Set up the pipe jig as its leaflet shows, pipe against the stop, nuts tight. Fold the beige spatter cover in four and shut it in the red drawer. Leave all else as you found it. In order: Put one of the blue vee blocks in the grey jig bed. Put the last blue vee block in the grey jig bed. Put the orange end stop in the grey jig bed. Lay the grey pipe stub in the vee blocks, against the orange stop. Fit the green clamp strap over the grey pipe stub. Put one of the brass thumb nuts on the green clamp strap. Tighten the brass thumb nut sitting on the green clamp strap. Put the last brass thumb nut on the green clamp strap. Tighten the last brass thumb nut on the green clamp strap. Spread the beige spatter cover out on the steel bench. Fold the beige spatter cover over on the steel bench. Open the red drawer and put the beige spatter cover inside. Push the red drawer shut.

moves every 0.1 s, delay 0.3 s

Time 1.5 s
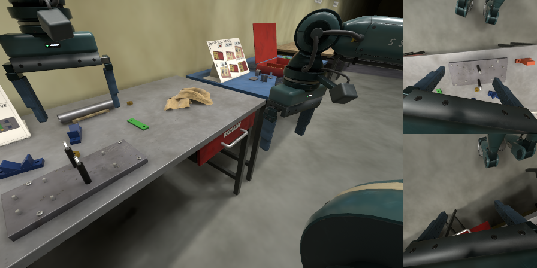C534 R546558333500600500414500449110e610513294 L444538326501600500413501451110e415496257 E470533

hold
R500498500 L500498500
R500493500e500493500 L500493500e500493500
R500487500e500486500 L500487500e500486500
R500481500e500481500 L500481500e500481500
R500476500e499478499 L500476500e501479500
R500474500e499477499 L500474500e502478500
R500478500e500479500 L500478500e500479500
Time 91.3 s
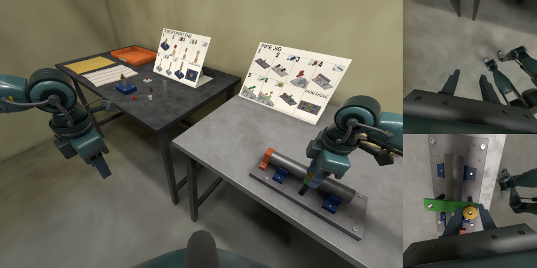C542 R576604322500600500483500402038e626555266 L437590318501600500576499435046e377521273 E500541

R500500500500445500500
R500500500500444500500
R500500500500444500500
R500500500500445500500
R500500500500445500500e501495500
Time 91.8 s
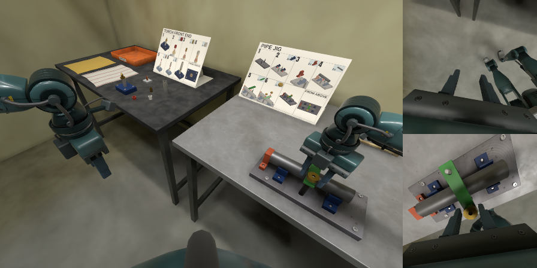C542 R576604321500600500575500434038e626555266 L437590318501600500576499435046e377521273 E500541

R500500500499445500500
R500500500500444500500
R500500500500444500500
R500500500500445500500
R500500500499445500500
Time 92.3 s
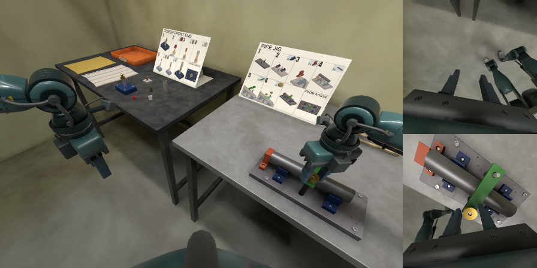C542 R576604322500600500595500530038e626553266 L437590318501600500576499435046e378521273 E500541

R500500500499445500500
R500500500500445500500
R500500500500444501500
R500500500500444500500
R500500500500445500500
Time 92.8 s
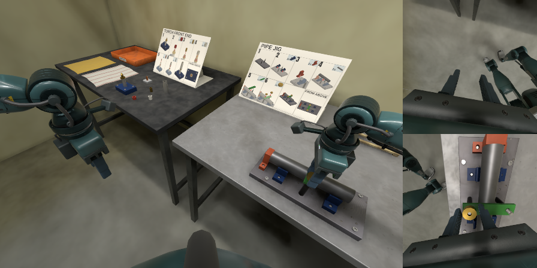C542 R576604321500600500524500597038e626553266 L437590318501600500576499435046e377521273 E500541

R500500500500445500500
R501500500500445500500e501494500
R500500500499444500500
R500500500499444500500
R500500500500445500500
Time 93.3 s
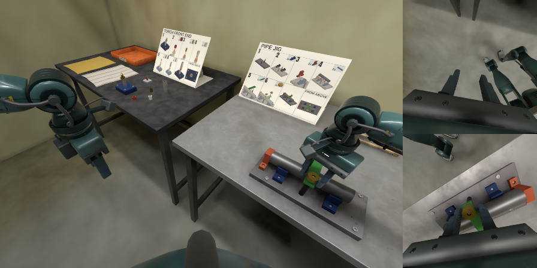C542 R576604322500600500429500571038e626552266 L437590318501600500576499435046e377521273 E500541

R500500500500445500500
R500500500500444500500
R500500500500448500500
R500500500500468500500
R500500500500488500500
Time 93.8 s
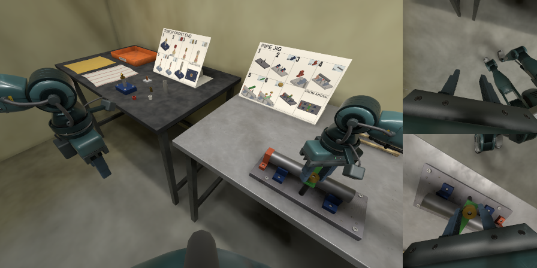C542 R576604322500600500403500476038e626551266 L437590318501600500576499435046e377521273 E500541

hold
hold
R500500500500501500461
hold
hold
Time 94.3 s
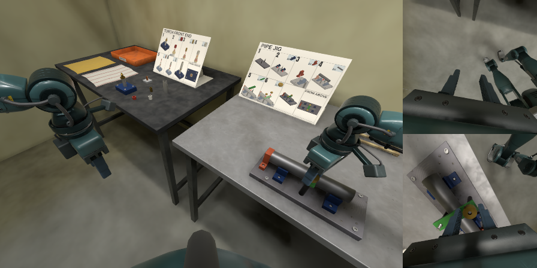C542 R576604322500600500414500449038e627551266 L437590318501600500576499435046e377521273 E500541

hold
R500500500500503500500
R500500500500522500500
R500500500500543500500
R500500500500554500500
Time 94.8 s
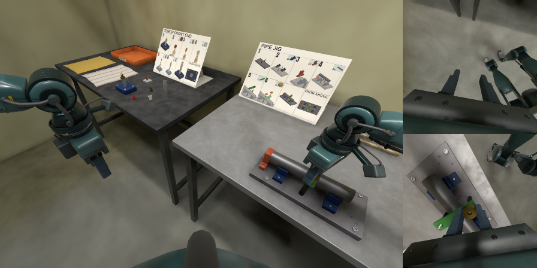C542 R576603321500600500413500451028e627551266 L437590318501600500576499435046e377521273 E500541

R500500500500556500500
R500500500500555500500
R499500500500555500500e500497501
R499500500500556500500
R499500500500556500500
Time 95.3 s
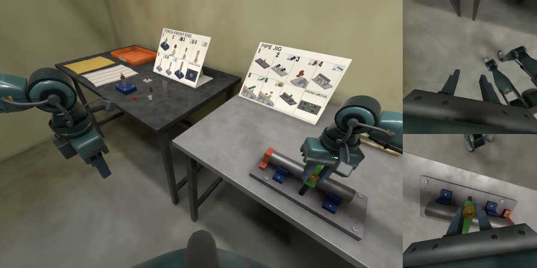C542 R576604322500600500408500539028e626552266 L437590318501600500576499435046e377521273 E500541

R499500500500555500500
R499500500500555500500
R498500501500556500500
R498500501500556500500
R498500501500555500500
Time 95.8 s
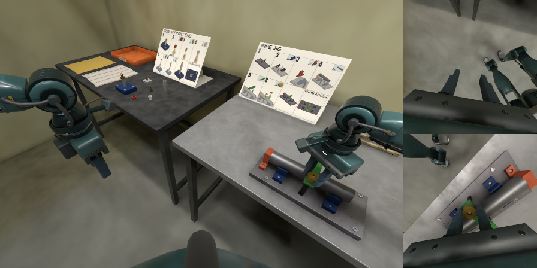C542 R576604321500600499486501599028e626552266 L437590318501600500576499435046e377521273 E500541

R498500501500555500500
R498500502501556500500
R499499502501556500500
R499499502501555500500e500500500
R499499502501555499500
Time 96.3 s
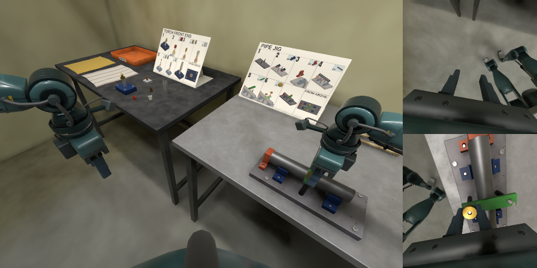C542 R576604321500600499578500563028e626554266 L437590318501600500576499435046e377521274 E500541

R499499502501556499500
R499499502501556500500
R500499502501556500500
R500499502501556499500e500499501
R500499502501556499500
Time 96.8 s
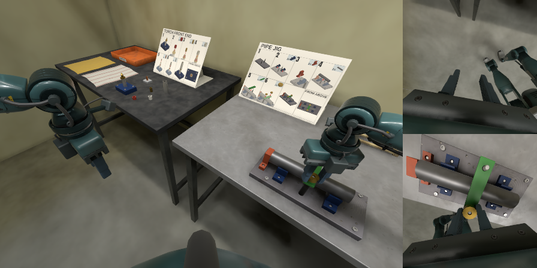C542 R576604321500600499594500466028e626554265 L437590318501600500576499435046e377521273 E500541

R500499502501555500500
R500499502500555500500
R500499502500556499500
R500499501501556499500
R501499501500552500500
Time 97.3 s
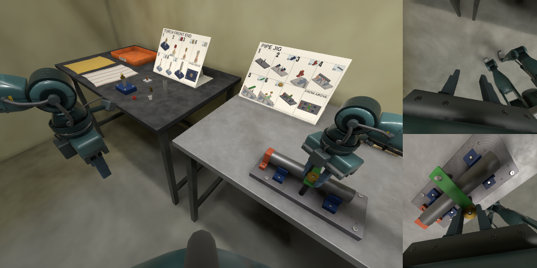C542 R576604321500600499520499402028e626555266 L437590318501600500576499435046e377521273 E500541

R500499501500533500500
hold
R500499501500502500500
hold
R500499501500500500510
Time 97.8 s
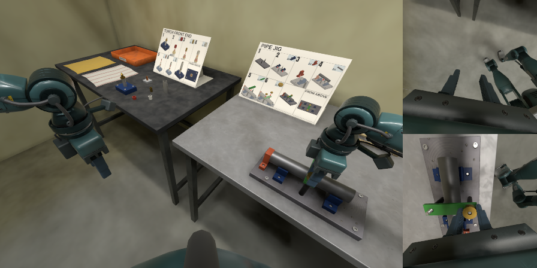C542 R576604321500600499451499413028e626556266 L437590318501600500576499435046e377521273 E500541

hold
hold
hold
R500500499500496500500
R500500499500477500500
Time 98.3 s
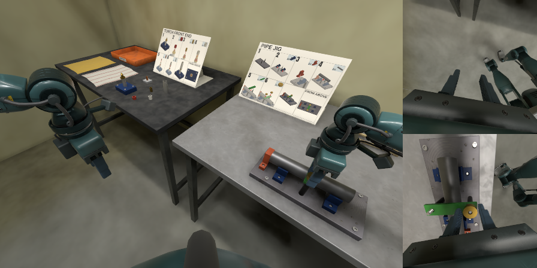C542 R576604322500600499451499413038e626556266 L437590318501600500576499435046e377521273 E500541

R500500500500457500500e502495499
R500500500500447500500
R501500500500445500500
R500500500500444500500
R500500500500444500500
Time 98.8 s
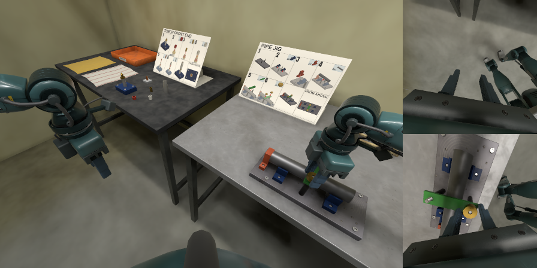C542 R576603322500600500502500400038e626555266 L437590318501600500576499435046e378521273 E500541

R500500500500444500500
R500500500500445500500
R500500500500445500500
R500500500500445500500
R500500500500444500500
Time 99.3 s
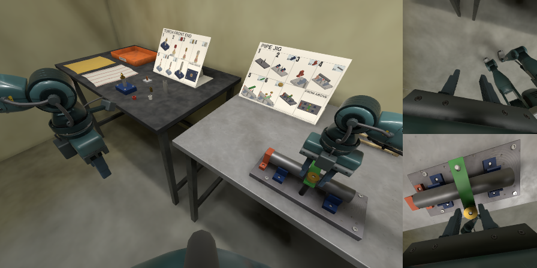C542 R576603322500600500587500450038e626554266 L437590318501600500576499435046e377521273 E500541

R500500500500444500500
R500500500500445500500e501495500
R500500500500445500500
R501500500499444500500
R501500500499444500500
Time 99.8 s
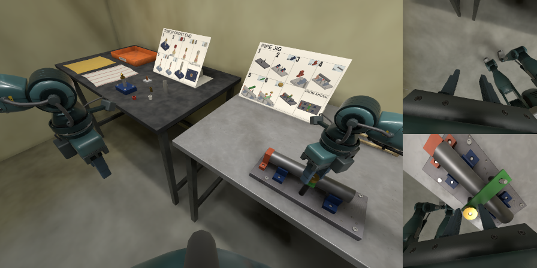C542 R576604321500600500588500548038e626553266 L437590318501600500576499435046e377521273 E500541

R500500500500445500500
R500500499500445500500
R500500499500445500500
R500500500500444500500
R500500500500444500500
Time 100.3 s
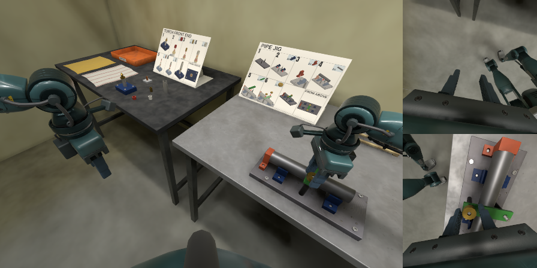C542 R576604321500600500504500600038e626553266 L437590318501600500576499435046e378521273 E500541

R500500500499445500500
R500500500499445500500
R500500501500444500500
R500500500500444500500e501495500
R500500500500445500500
